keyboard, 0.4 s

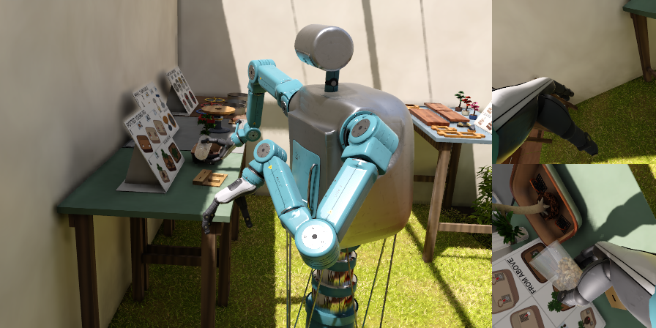R -159 582 2034, -99 -5 -11, -7 98 19, 52, tips 15 12 124, 21 78 125, 4 79 125. L -27 557 1218, 0 100 0, 96 0 29, 96, tips 15 12 123, 21 -106 124, 4 -106 125. Base. Camera 678, 1 30 95, 100 -4 0

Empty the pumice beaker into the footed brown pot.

R> d7 r4 w13 k13 j1 x15
